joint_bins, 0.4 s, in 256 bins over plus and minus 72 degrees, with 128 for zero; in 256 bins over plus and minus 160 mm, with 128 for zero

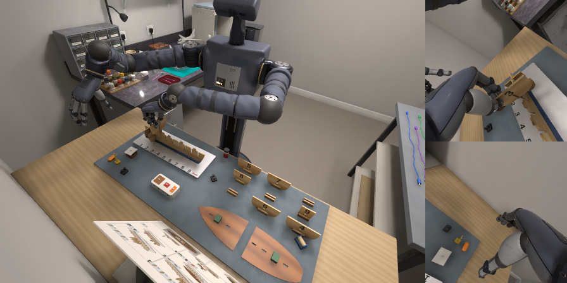R joints 77 51 -52 94 -119 88 -147, 618 -304 234, 0 0 -100, 100 0 0, 96, tips 15 -12 123, 21 106 124, 4 106 125, -13 107 122, -28 104 102. L joints 92 10 -91 91 96 -45 -19, 474 -170 150, 16 -13 -98, 10 99 -11, 0, tips 15 -40 125, 23 -55 125, 7 -54 126, -10 -43 56, -22 -41 51. Torso joints 619. Base. Camera 963 327 671, -67 -30 -67, -45 89 6

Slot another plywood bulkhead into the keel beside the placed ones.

128 128 128 128 128 128 128 255 128 128 128 128 128 128 128 128 128 128 128 128 128 128 128 126 126 127 125 129 125 123 0 128 128 128 128 128 128 128 128 128 128 128 128 128 128 128 128 128 128 128
